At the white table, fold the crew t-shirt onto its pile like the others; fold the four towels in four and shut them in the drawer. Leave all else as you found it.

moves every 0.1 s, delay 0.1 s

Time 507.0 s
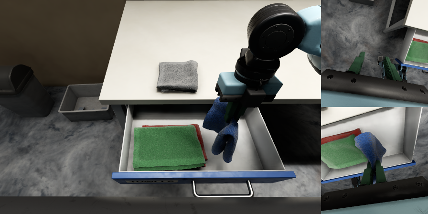C557 R544593301500598480600500501009e613527281 L414562290500598517600500500050e356535238 E500556

R471496502497501508500e487502510
R466501501497501508500e484502512
R461504501498501509500e482504513
R457505501499502509500
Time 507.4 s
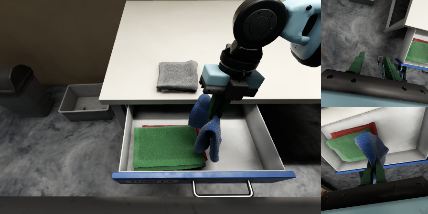C557 R532591301489596474599511500009e607528286 L414562290500598517600500500050e356535238 E500556

R457505501499502509500
R459504501499501508500
R467503500499500507500
R475503500499501505500
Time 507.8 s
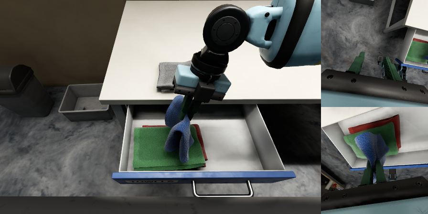C557 R513593302478594473597522498009e597532292 L414562290500598517600500500050e356535238 E500556

R487502500500501503500
hold
hold
R500500500500500501500
